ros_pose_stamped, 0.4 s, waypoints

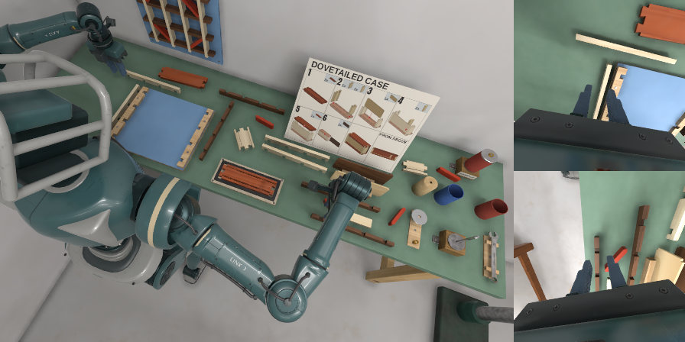R 253 -599 974, 0 1 -100, 97 23 1, 28. L 472 256 1002, 0 0 -100, 0 -100 0, 28. Base. Camera -62 -432 1783, 40 10 -91, 35 -94 6
right_pose: {position: {x: 0.2526, y: -0.5991, z: 0.9742}, orientation: {x: -0.619, y: -0.785, z: -0.007, w: 0.003}}
right_gripper: {position: 0.0281}
left_pose: {position: {x: 0.4718, y: 0.2564, z: 1.0024}, orientation: {x: 1.000, y: 0.000, z: -0.002, w: 0.002}}
left_gripper: {position: 0.0280}
base: {forward: 0.0000, left: 0.0000, turn_left: 0.000}

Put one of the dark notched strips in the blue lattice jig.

right_pose: {position: {x: 0.2504, y: -0.6258, z: 0.9279}, orientation: {x: -0.707, y: -0.708, z: -0.004, w: 0.002}}
left_pose: {position: {x: 0.4901, y: 0.2987, z: 0.9844}, orientation: {x: 1.000, y: 0.000, z: -0.001, w: 0.001}}
